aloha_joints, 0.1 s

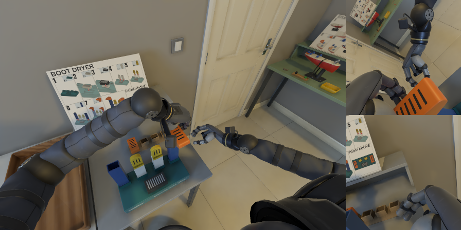R joints -17 63 -15 116 54 -12 64, 452 -250 191, 22 78 -58, 96 -28 0, 28, tips 15 25 125, 24 68 126, 6 68 125, -10 40 66, -22 39 60. L joints 63 4 -66 106 51 -82 1, 429 -146 329, 23 6 -97, -14 99 2, 39, tips 17 -14 126, 21 -68 125, 4 -67 124, -10 -40 66, -21 -39 60. Torso joints 838. Base. Camera 125 -27 750, 65 -22 -73, -33 -94 0
[1.092, 0.072, -1.151, 1.849, 0.889, -1.429, 0.017, 0.40, 0.017, -0.014, 0.126, 0.021, -0.068, 0.125, 0.004, -0.067, 0.124, -0.010, -0.040, 0.066, -0.021, -0.039, 0.060, -0.303, 1.106, -0.254, 2.021, 0.937, -0.214, 1.123, 0.29, 0.015, 0.025, 0.125, 0.024, 0.068, 0.126, 0.006, 0.068, 0.125, -0.010, 0.040, 0.066, -0.022, 0.039, 0.060, 0.838, 0.000, 0.000, 0.000]

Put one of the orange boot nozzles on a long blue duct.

[1.075, 0.066, -1.170, 1.856, 0.867, -1.423, 0.032, 0.25, 0.018, -0.030, 0.124, 0.020, -0.058, 0.122, 0.004, -0.060, 0.122, -0.010, -0.040, 0.066, -0.021, -0.039, 0.060, -0.304, 1.104, -0.252, 2.023, 0.934, -0.217, 1.123, 0.29, 0.015, 0.025, 0.125, 0.023, 0.068, 0.126, 0.006, 0.067, 0.125, -0.010, 0.040, 0.067, -0.021, 0.039, 0.059, 0.838, 0.000, 0.000, 0.000]
